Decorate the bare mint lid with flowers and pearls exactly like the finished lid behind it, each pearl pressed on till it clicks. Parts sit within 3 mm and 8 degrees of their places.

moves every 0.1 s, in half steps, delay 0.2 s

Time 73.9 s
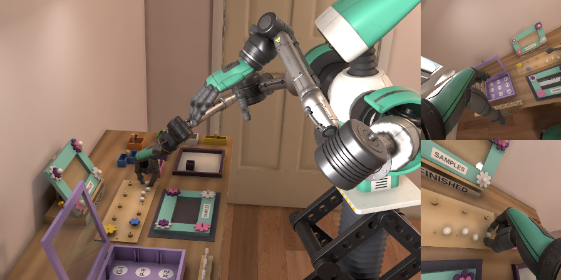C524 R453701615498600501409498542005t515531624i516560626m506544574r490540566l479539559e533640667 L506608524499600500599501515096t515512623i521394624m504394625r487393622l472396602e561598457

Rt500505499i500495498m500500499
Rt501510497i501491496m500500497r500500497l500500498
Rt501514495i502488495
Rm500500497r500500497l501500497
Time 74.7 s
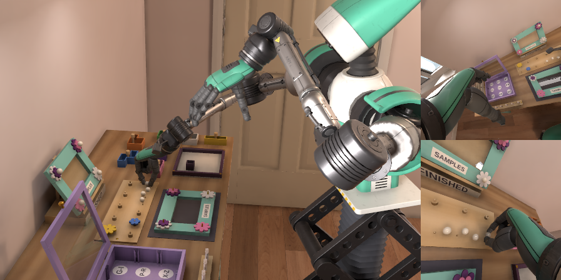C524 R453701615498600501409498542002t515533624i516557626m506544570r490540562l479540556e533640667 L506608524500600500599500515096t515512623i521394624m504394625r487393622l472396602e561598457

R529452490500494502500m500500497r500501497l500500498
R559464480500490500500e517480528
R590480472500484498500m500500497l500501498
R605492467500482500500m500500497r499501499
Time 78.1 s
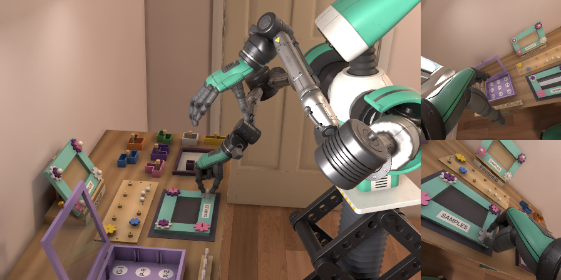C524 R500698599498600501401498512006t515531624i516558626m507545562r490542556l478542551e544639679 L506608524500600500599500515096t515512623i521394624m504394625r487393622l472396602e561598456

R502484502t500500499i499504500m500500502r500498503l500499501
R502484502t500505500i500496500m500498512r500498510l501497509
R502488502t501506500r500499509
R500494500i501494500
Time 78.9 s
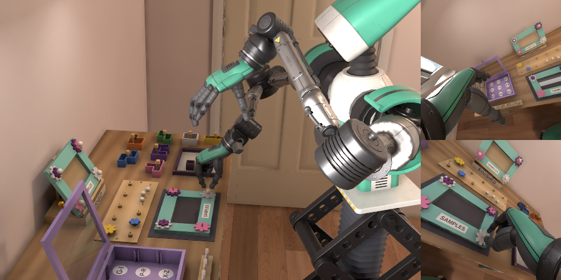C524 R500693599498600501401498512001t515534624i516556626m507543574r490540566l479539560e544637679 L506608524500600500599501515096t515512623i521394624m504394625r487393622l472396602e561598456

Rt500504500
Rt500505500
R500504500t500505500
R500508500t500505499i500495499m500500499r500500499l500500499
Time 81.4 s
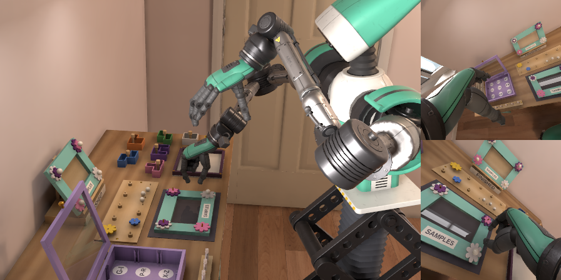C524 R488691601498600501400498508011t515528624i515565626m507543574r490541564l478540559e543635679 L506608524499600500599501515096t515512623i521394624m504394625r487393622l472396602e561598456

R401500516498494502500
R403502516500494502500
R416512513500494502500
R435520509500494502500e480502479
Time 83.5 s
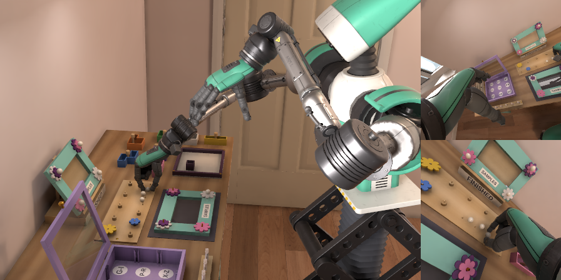C524 R455701606497600500400497498005t515531625i516559626m507543574r490540566l478539559e535638671 L506608524499600500599501515096t515512623i521394624m504394625r487393622l472396602e561598456

Rt501510497i501491496m500500497r500501498l501500498
Rt501515495i502488494r500500497
Rm500500497r500500497l501501497
Rt501514496i502489496m500500497r500500497
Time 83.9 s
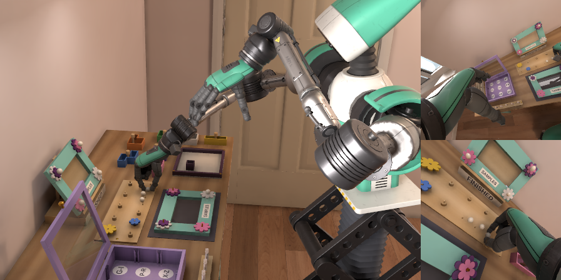C524 R454701606497600500400497498003t515532624i516556625m507543572r490540564l479539558e535638671 L506608524499600500599501515096t515512623i521394624m504394625r487393622l472396602e561598456

R500500500m500500497r500500497l501500498
R500486500i502488496m500500497r500500497l500500498
R502470500
R508456500m500500497r500500497l500500498
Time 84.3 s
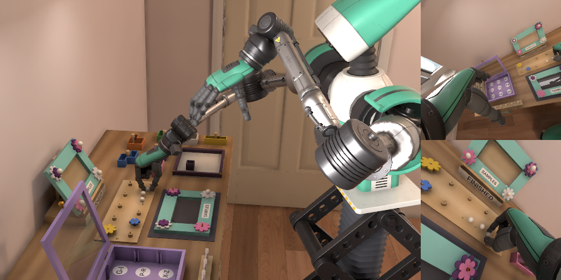C524 R455701606498600500400498498002t515533624i516557625m507544569r491540561l479540555e535638671 L506608524499600500599501515096t515512623i521394624m504394625r487393622l472396602e561598456

R519452496
R548462488m500500497r499501498l500501498
R573478483
R579492482
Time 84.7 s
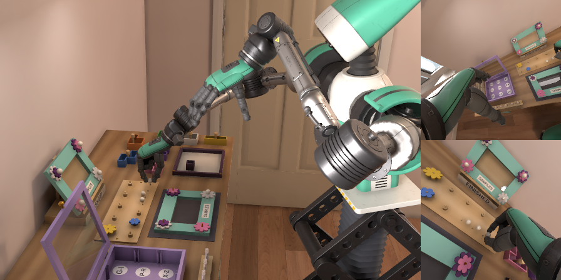C524 R456694605497600500400497498002t515533624i516557625m507544566r491540558l479540553e536636673 L506608524500600500599500515096t515512623i521394624m504394625r487393622l472396602e561598456

R569500484m500501498r500501499l500501499e512494513
R546508487
R522510492
R509508498r500502499
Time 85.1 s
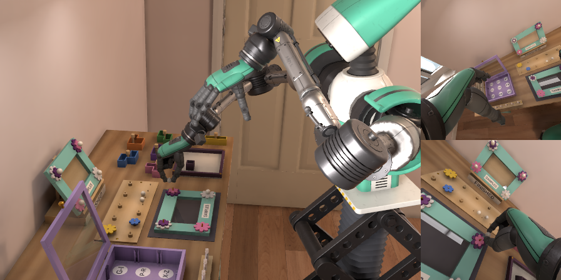C524 R473691601497600500400497498002t515533624i516557625m507544563r490541557l478541551e540634677 L506608524500600500599501515096t515512623i521394624m504394625r487393622l472396602e561598456

hold
hold
R500500500
hold
hold
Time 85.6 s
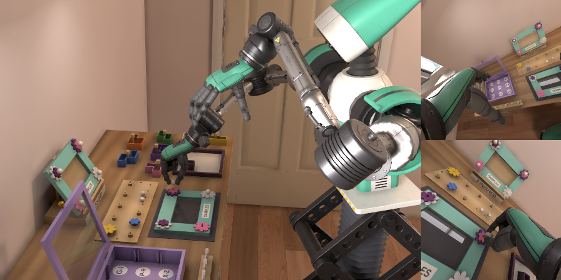C524 R474692601497600500400497498002t515533624i516557625m507545562r490543556l478542551e540635677 L506608524499600500599501515096t515512623i521394624m504394625r487393622l472396602e561598457

R500504500
R500508498
R500510498
R500508498502500500500
R500506500
R500504500
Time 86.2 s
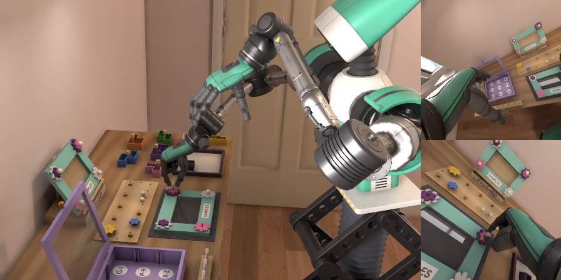C524 R474694601497600500400497498002t515533624i516557625m507545562r490543556l478542551e540635677 L506608524499600500599501515096t515512623i521394624m504394625r487393622l472396602e561598457

R500502500
hold
R500500500
hold
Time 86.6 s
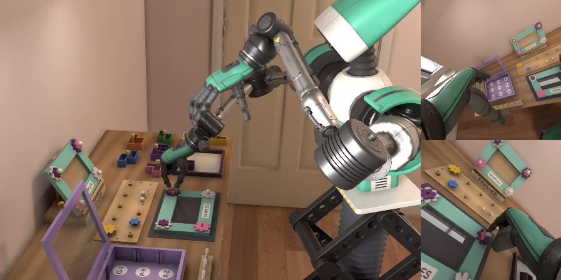C524 R474695601497600500400497498002t515533624i516557625m507545562r490543556l478542551e540636677 L506608524500600500599500515096t515512623i521394624m504394625r487393622l472396602e561598457

R500500500t501510498i502490497
R500504500t500503499i500497499
R500506500t500499500i500501500
R500506500t500499500
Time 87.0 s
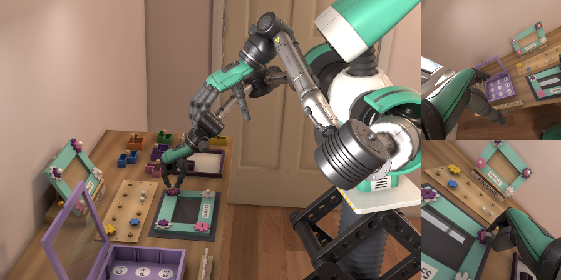C524 R474695601497600500400497498003t515533624i516557626m507545562r490543556l478542551e540636677 L506608524500600500599500515096t515512623i521394624m504394625r487393622l472396602e561598457

Rt500498500i500502500
Rt500498500i499502500
R500498500t500497500i499504500
R500492500t500498500i499504500m500499503r500498502l500499502
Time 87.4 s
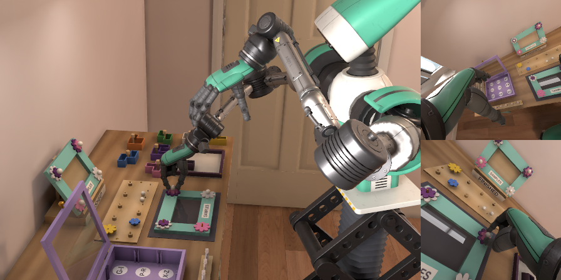C524 R474696601497600500400497498006t515531625i516559626m507545562r490543556l478542551e540636676 L506608524500600500599500515096t515512623i521394624m504394625r487393622l472396602e561598457

R500484500t500500499m500499504r500499504l500499503
R502482502t500501500i500502500m499499508r500497504l501497504
R502482502t500504500i500496500m499500509r500499508l501498507
R500488502t500505501i501494500r500499507
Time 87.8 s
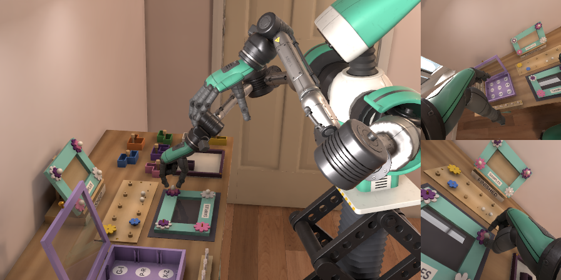C524 R474694601497600500400497498009t515529624i515564626m507544566r490542559l478540553e540636677 L506608524500600500599500515096t515512623i521394624m504394625r487393622l472396602e561598457

R500494500t500505500i501493500
R500498500t500505500i501493500
Rt500506500i501494500
Rt500505500i501494499
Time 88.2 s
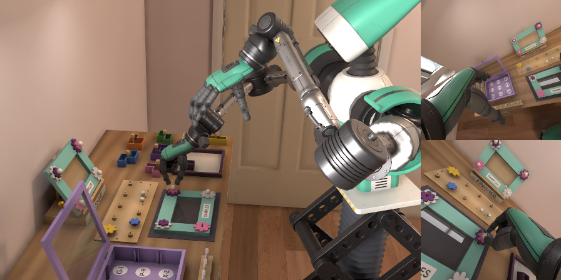C524 R474692601497600500400497498002t515534625i516558626m506544574r490540566l479539560e540635677 L506608524499600500599501515096t515512623i521394624m504394625r487393622l472396602e561598457

Rt500505500
Rt500503499i500496499
Rt500505498i500494498m500500498r500500498l500501498
R500504500i501494498m500500497r500500497l501500497
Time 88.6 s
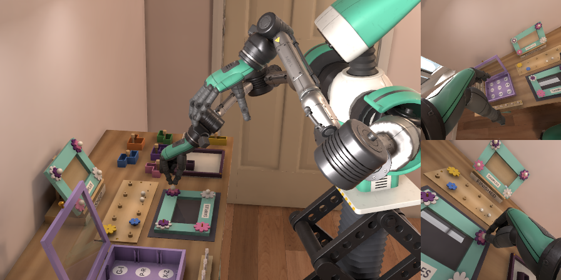C524 R474692601497600500400497498000t515539625i517552626m506544574r490540566l479539560e540635677 L506608524500600500599500515096t515512623i521394624m504394625r487393622l472396602e561598457

R500510500m500500497r500500497l501500497
R500516500m500500497r500500497l500500498
R500518500r500501498
R502524500m500500498r500501498l500501499
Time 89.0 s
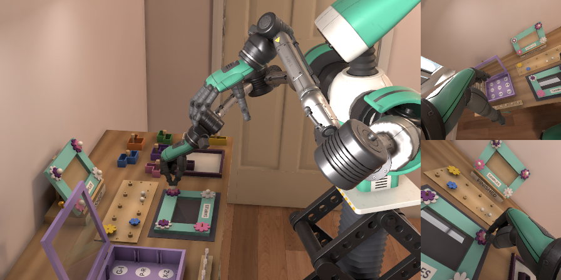C524 R474694601497600500400497498000t515540624i517551625m506544571r490540563l479539557e540635677 L506608524499600500599501515096t515512623i521394624m504394625r487393622l472396602e561598457

R502530500
R502532502
R502530502501500496500
hold
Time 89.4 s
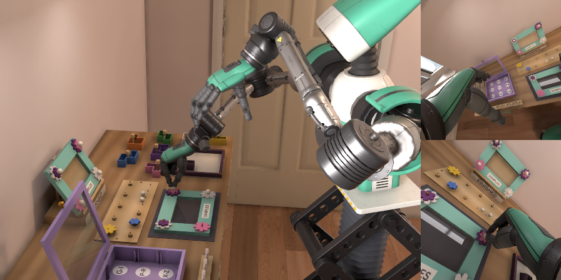C524 R474694600496600500400496498000t514540624i517550625m506544568r490541561l479540555e540636677 L507607524499600500599501515096t515512623i521394624m504394625r487393622l472396602e561598457

hold
R501520504
R501510504
R502500502
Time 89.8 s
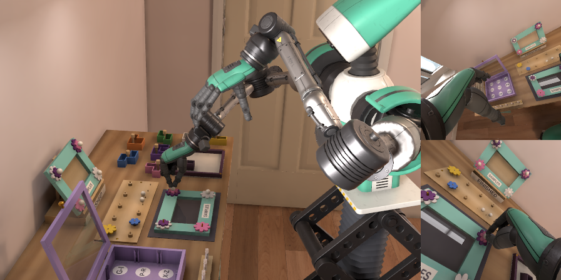C524 R474694600496600500400496498000t513540624i517550625m506544568r490541561l479540555e540636677 L507608524499600500599501515096t515512623i521394624m504394625r487393622l472396602e561598456

R502490502
R500482502t502501500i499500500m500500501r500500501
R496478501t502493500i499509501m500500504r500500502l500500502
R474484499t501488500i498515500m500500506r500499505
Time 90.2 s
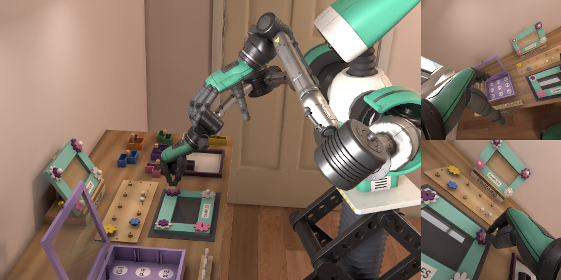C524 R474693601498600500400498498000t514540624i517551625m506544568r490541561l479540555e540636677 L506608524500600500599500515096t515512623i521394624m504394625r487393622l472396602e561598456

R448494495r500499503e477498481
R426500493r500500502l500500502e468500469
R415504494
R423512496
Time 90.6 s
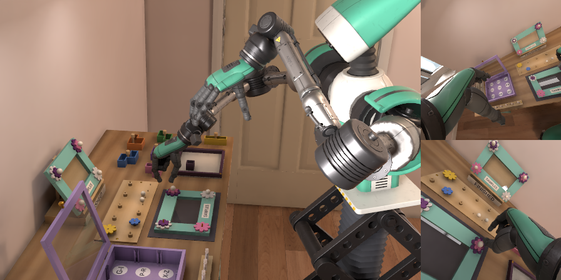C524 R469691601498600500400498498009t515530624i515563625m506544574r491540565l479540557e538635675 L507607524499600500599501515096t515512623i521394624m504394625r487393622l472396602e561598457

R442520496i500501500r500500501l500499501
R468524497
R488520499
R498514502
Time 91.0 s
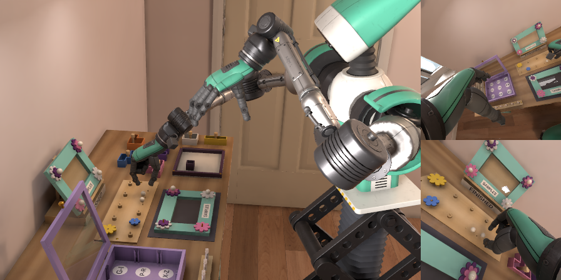C524 R452694599498600500400498498012t515527624i515566625m506544575r490540566l478539559e531637667 L506608524500600500599500515096t515512623i521394624m504394625r487393622l472396602e561598457

hold
hold
hold
hold
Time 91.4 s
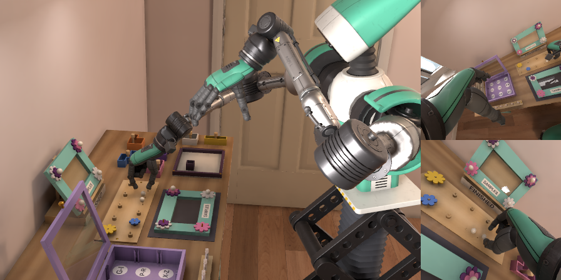C524 R451696599498600500400498498012t515527624i515566625m506544575r490540566l478539560e531638666 L506608524499600500599501515096t515512623i521394624m504394625r487393622l472396602e561598457

R502514500
R502526500
R500526500
R500518498t500502500i500498500
R500510498t500505500i500495500
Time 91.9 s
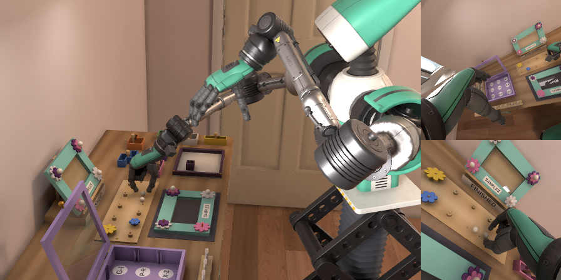C524 R452700600497600501400497498012t515527624i515566625m506544575r490540566l478539560e531639666 L506608524499600500599501515096t515512623i521394624m504394625r487393622l472396602e561598456

R500504500
R500504502t500505500i500495500
Rt500505500i500495500
R500504502i501495500
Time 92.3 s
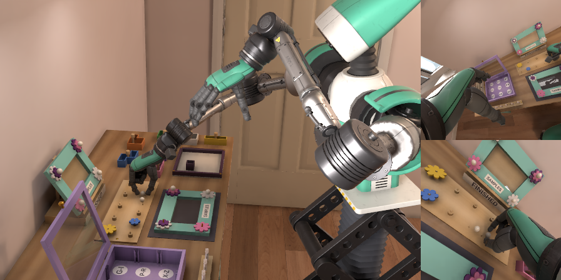C524 R452701599497600500400497498007t515530624i515561625m506544574r490540566l478539560e531640665 L506608524499600500599501515096t515512623i521394624m504394625r487393622l472396602e561598457

hold
Rt501506498i501495498m500500499r500500499
Rt501511496i501491496m500500497r500500497l501501498
Rt502515495i502488495
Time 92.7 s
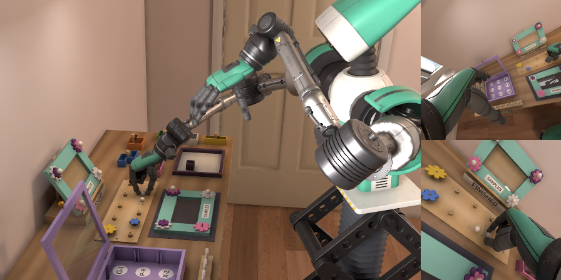C524 R452701599497600500400497498005t514531625i516558626m506544574r490540566l478539560e531640665 L507608524499600500599501515096t515512623i521394624m504394625r487393622l472396602e561598456

Rm500500497r500500497l501501497
R500500502m500500497r500500497
R500486502t501513496m500500497l500500498
R500470500m500500497r499500497l500500498
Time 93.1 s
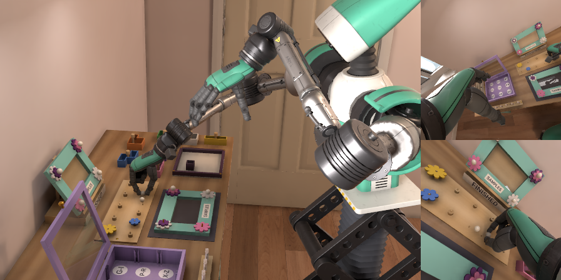C524 R452701599498600500400498498002t515533624i516557625m506544571r491540563l479540557e531640665 L506608524499600500599501515096t515512623i521394624m504394625r487393622l472396602e561598456

R504456491
R511452478m500500497r500500497l500500498e490482498
R523462450e483490484
R535476422t502513496m500500497r500501498l500501498e476504466
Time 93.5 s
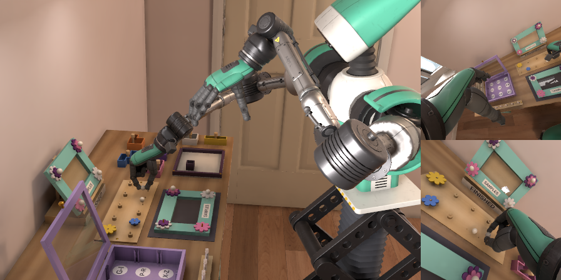C524 R452696599497600500400497498002t515533624i516557625m506544568r490540560l479540555e531639666 L506608524500600500599500515096t515512623i521394624m504394625r487393622l472396602e561598456

R543490405e473514451
R545496401m500500497r500501499l500501498e473516443
R548500400e475518435
R545500401498500500500m500501499r500501499e478518432
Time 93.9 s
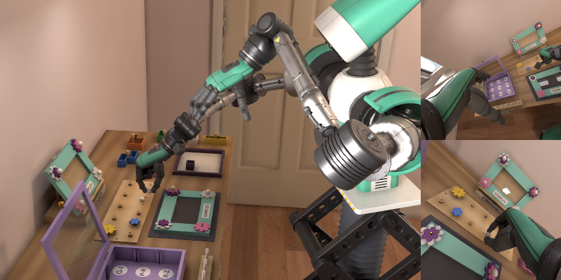C524 R459690582497600500400497498002t515533624i516557625m506544564r490541557l478541552e526639660 L506608524500600500599500515096t515512623i521394624m504394625r487393622l472396602e561598457

R539502412e481514435
R534504427
R522506452r499501499
R514510474
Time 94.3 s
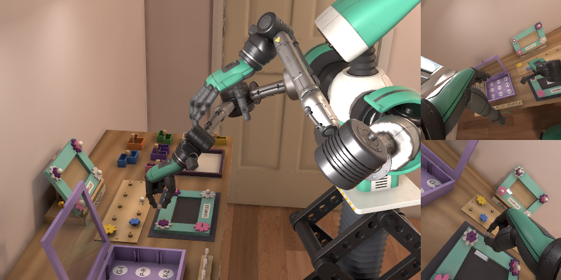C524 R467691564497600500400497498003t515533624i516557625m506545563r490542556l478542551e522642646 L506608524499600500599501515096t515512623i521394624m504394625r487393622l472396602e561598457

R504508493
R502504498
hold
hold
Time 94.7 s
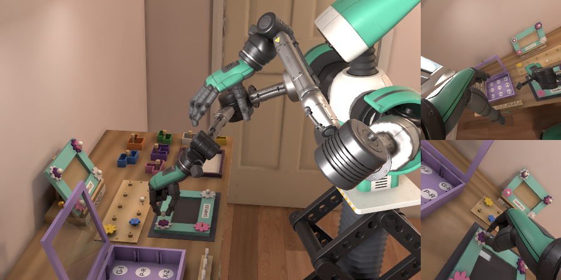C524 R471692557497600500400497498003t515533624i516557625m506545563r490543556l478542551e521644640 L506608524500600500599500515096t515512623i521394624m504394625r487393622l472396602e561598457

hold
R498504500
R498510498
R500510498
R500508498
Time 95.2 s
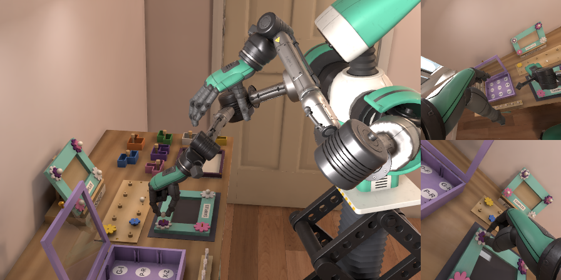C524 R471693557497600500400497498003t515533624i516557625m506545563r490543556l478542551e521644640 L506608524499600500599501515096t515512623i521394624m504394625r487393622l472396602e561598457

R500506500
R500506500
hold
hold
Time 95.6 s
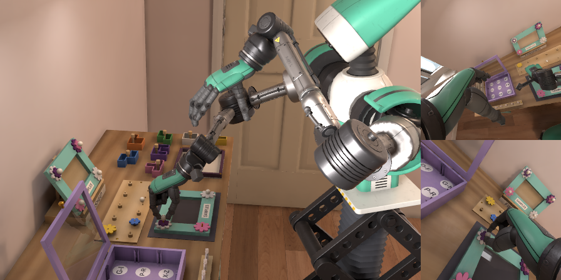C524 R471695557497600500400497498003t515533624i516557625m506545563r490543556l478542551e521645640 L506608524500600500599500515096t515512623i521394624m504394625r487393622l472396602e561598456

hold
R500502500t501506498i501494498
R500506500t501500500i500499500
Rt500499500i500501500
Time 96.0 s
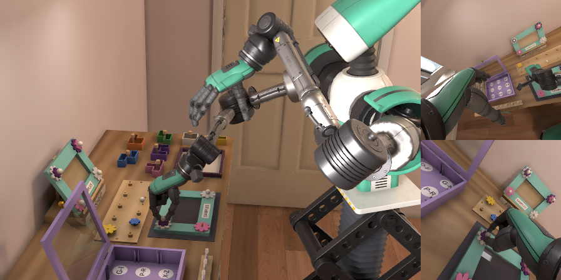C524 R471695557497600500400497498003t515533624i516557625m506545563r490543556l478542551e521645640 L506608524500600500599500515096t515512623i521394624m504394625r487393622l472396602e561598457

Rt500499500i500502500
R502500500t500498500i500502500
Rt500498500i500502500
R500492502i500502500r500500501
